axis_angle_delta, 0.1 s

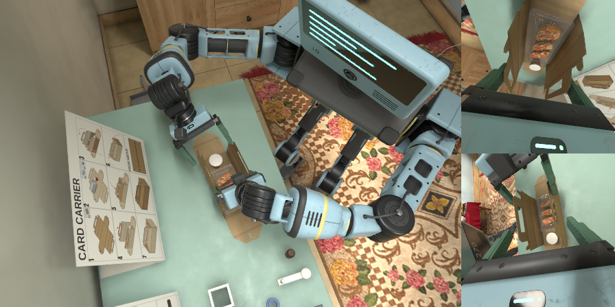R 524 -214 196, 0 62 -78, 86 -40 -31, 110. L 541 -116 131, -22 -52 -82, 91 -41 1, 110. Base. Camera 787 69 1016, -32 -26 -91, -63 78 0

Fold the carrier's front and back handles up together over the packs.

right position: -0.2 -0.2 -0.1; rotation: -0.93 -0.37 0.01 0.8
left position: 0.1 0.0 0.0; rotation: -0.07 0.69 -0.72 0.3; gripper: 11.0
base: 0.0 0.0 0.0
